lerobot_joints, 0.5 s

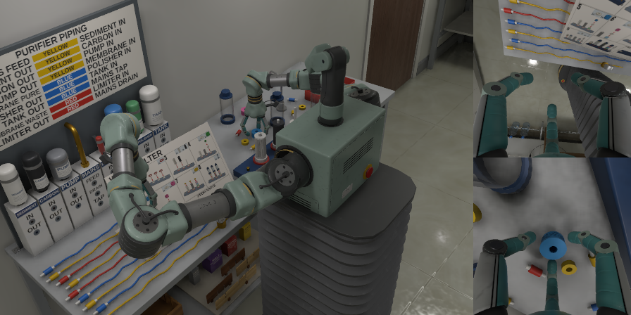R joints 72 39 -82 63 -130 96 57, 594 -343 824, 0 0 -100, -46 89 0, 59, tips 0 -38 147, 32 18 147, -32 19 147. L joints 131 79 -105 115 -126 140 -66, 346 434 1121, 1 0 -100, 64 -77 1, 69, tips 0 43 147, 37 -21 147, -37 -21 147. Torso joints 378. Base. Camera -566 963 2017, 56 -57 -60, -74 -67 -6
{"right_j1.pos": 72.3, "right_j2.pos": 39.4, "right_j3.pos": -82.3, "right_j4.pos": 63.0, "right_j5.pos": -129.9, "right_j6.pos": 96.4, "right_j7.pos": 56.9, "right_grip.pos": 42, "right_thumb_x.pos": 0.0, "right_thumb_y.pos": -37.9, "right_thumb_z.pos": 146.8, "right_index_x.pos": 32.4, "right_index_y.pos": 18.5, "right_index_z.pos": 146.5, "right_middle_x.pos": -32.3, "right_middle_y.pos": 18.7, "right_middle_z.pos": 146.7, "left_j1.pos": 131.0, "left_j2.pos": 79.4, "left_j3.pos": -105.2, "left_j4.pos": 115.4, "left_j5.pos": -126.2, "left_j6.pos": 139.9, "left_j7.pos": -66.0, "left_grip.pos": 49, "left_thumb_x.pos": 0.0, "left_thumb_y.pos": 42.9, "left_thumb_z.pos": 146.5, "left_index_x.pos": 36.8, "left_index_y.pos": -21.4, "left_index_z.pos": 146.8, "left_middle_x.pos": -36.7, "left_middle_y.pos": -21.4, "left_middle_z.pos": 146.8, "t1.pos": 377.9, "forward.pos": 0.0, "left.pos": 0.0, "turn_left.pos": 0.0}

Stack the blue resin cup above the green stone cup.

{"right_j1.pos": 71.7, "right_j2.pos": 39.3, "right_j3.pos": -82.2, "right_j4.pos": 62.7, "right_j5.pos": -130.0, "right_j6.pos": 95.8, "right_j7.pos": 57.0, "right_grip.pos": 30, "right_thumb_x.pos": 0.0, "right_thumb_y.pos": -25.9, "right_thumb_z.pos": 146.8, "right_index_x.pos": 22.4, "right_index_y.pos": 12.5, "right_index_z.pos": 146.5, "right_middle_x.pos": -21.3, "right_middle_y.pos": 12.7, "right_middle_z.pos": 146.7, "left_j1.pos": 131.0, "left_j2.pos": 79.4, "left_j3.pos": -105.2, "left_j4.pos": 115.4, "left_j5.pos": -126.2, "left_j6.pos": 139.9, "left_j7.pos": -66.0, "left_grip.pos": 49, "left_thumb_x.pos": 0.0, "left_thumb_y.pos": 42.7, "left_thumb_z.pos": 147.0, "left_index_x.pos": 37.0, "left_index_y.pos": -21.6, "left_index_z.pos": 146.8, "left_middle_x.pos": -37.0, "left_middle_y.pos": -21.6, "left_middle_z.pos": 146.8, "t1.pos": 377.9, "forward.pos": -0.1, "left.pos": 0.0, "turn_left.pos": 0.0}
